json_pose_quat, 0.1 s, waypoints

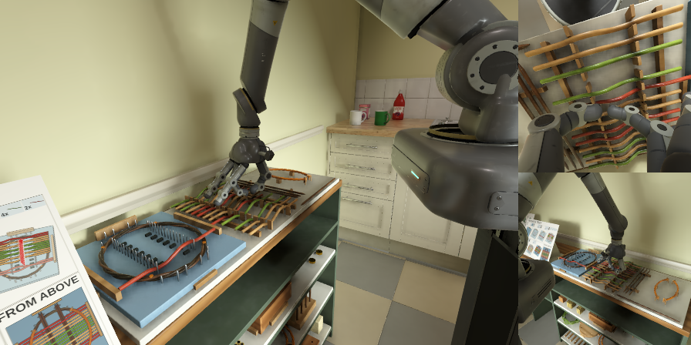R 513 -254 66, 5 3 -100, 67 74 6, 7, tips 0 -16 158, 30 125 157, 0 15 161, -30 125 157. Base. Camera 309 518 390, 20 -93 -31, -98 -20 -4
{"arm": {"position": [0.513, -0.254, 0.066], "rotation": [0.016, 0.358, 0.933, 0.023], "gripper": 0.007, "thumb": [0.000, -0.016, 0.158], "index": [0.030, 0.125, 0.157], "middle": [0.000, 0.015, 0.161], "ring": [-0.030, 0.125, 0.157]}, "base": [0.000, 0.000, 0.000]}

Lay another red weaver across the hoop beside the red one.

{"arm": {"position": [0.516, -0.245, 0.064], "rotation": [0.044, 0.558, 0.829, 0.003], "index": [0.030, 0.124, 0.158], "middle": [0.000, 0.014, 0.161], "ring": [-0.030, 0.124, 0.158]}}
